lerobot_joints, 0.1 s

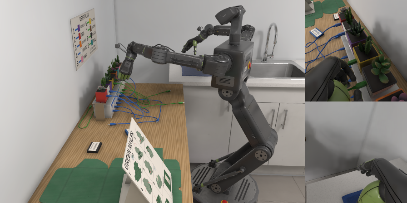R joints -3 99 15 127 -96 55 -111, 430 -300 198, 11 41 -91, 96 -27 0, 96, tips 15 -12 123, 21 106 124, 4 106 125, -13 107 122, -28 104 102. L joints 103 29 -107 63 73 -97 157, 641 320 141, 47 2 -88, 42 -89 20, 9, tips 17 -30 107, 18 -64 108, 6 -43 74, -10 -40 66, -22 -40 59. Torso joints 432. Base. Camera -402 1703 764, 45 -79 -41, -87 -50 -1
{"right_j1.pos": -2.7, "right_j2.pos": 99.3, "right_j3.pos": 14.7, "right_j4.pos": 127.0, "right_j5.pos": -96.5, "right_j6.pos": 54.7, "right_j7.pos": -110.9, "right_grip.pos": 100, "right_thumb_x.pos": 15.0, "right_thumb_y.pos": -12.1, "right_thumb_z.pos": 123.0, "right_index_x.pos": 21.1, "right_index_y.pos": 105.7, "right_index_z.pos": 124.2, "right_middle_x.pos": 4.0, "right_middle_y.pos": 106.3, "right_middle_z.pos": 125.3, "right_ring_x.pos": -12.5, "right_ring_y.pos": 106.7, "right_ring_z.pos": 121.6, "right_little_x.pos": -28.1, "right_little_y.pos": 104.4, "right_little_z.pos": 102.2, "left_j1.pos": 102.7, "left_j2.pos": 28.9, "left_j3.pos": -107.1, "left_j4.pos": 63.1, "left_j5.pos": 72.6, "left_j6.pos": -96.8, "left_j7.pos": 157.5, "left_grip.pos": 9, "left_thumb_x.pos": 17.3, "left_thumb_y.pos": -30.1, "left_thumb_z.pos": 106.6, "left_index_x.pos": 17.5, "left_index_y.pos": -64.4, "left_index_z.pos": 107.8, "left_middle_x.pos": 6.5, "left_middle_y.pos": -43.4, "left_middle_z.pos": 74.0, "left_ring_x.pos": -9.9, "left_ring_y.pos": -40.2, "left_ring_z.pos": 65.8, "left_little_x.pos": -21.9, "left_little_y.pos": -39.6, "left_little_z.pos": 58.9, "t1.pos": 431.5, "forward.pos": 0.0, "left.pos": 0.0, "turn_left.pos": 0.0}

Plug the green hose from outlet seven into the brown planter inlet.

{"right_j1.pos": -2.4, "right_j2.pos": 99.0, "right_j3.pos": 14.6, "right_j4.pos": 127.2, "right_j5.pos": -96.6, "right_j6.pos": 55.1, "right_j7.pos": -110.8, "right_grip.pos": 100, "right_thumb_x.pos": 14.9, "right_thumb_y.pos": -12.0, "right_thumb_z.pos": 123.1, "right_index_x.pos": 21.1, "right_index_y.pos": 105.6, "right_index_z.pos": 124.2, "right_middle_x.pos": 3.9, "right_middle_y.pos": 106.3, "right_middle_z.pos": 125.3, "right_ring_x.pos": -12.6, "right_ring_y.pos": 106.7, "right_ring_z.pos": 121.6, "right_little_x.pos": -28.2, "right_little_y.pos": 104.3, "right_little_z.pos": 102.2, "left_j1.pos": 103.9, "left_j2.pos": 31.2, "left_j3.pos": -106.7, "left_j4.pos": 68.7, "left_j5.pos": 72.4, "left_j6.pos": -97.8, "left_j7.pos": 158.4, "left_grip.pos": 9, "left_thumb_x.pos": 16.9, "left_thumb_y.pos": -29.8, "left_thumb_z.pos": 106.9, "left_index_x.pos": 17.7, "left_index_y.pos": -64.4, "left_index_z.pos": 108.1, "left_middle_x.pos": 5.7, "left_middle_y.pos": -43.1, "left_middle_z.pos": 74.0, "left_ring_x.pos": -9.9, "left_ring_y.pos": -39.9, "left_ring_z.pos": 65.8, "left_little_x.pos": -20.9, "left_little_y.pos": -38.6, "left_little_z.pos": 59.9, "t1.pos": 431.5, "forward.pos": 0.0, "left.pos": 0.0, "turn_left.pos": 0.0}
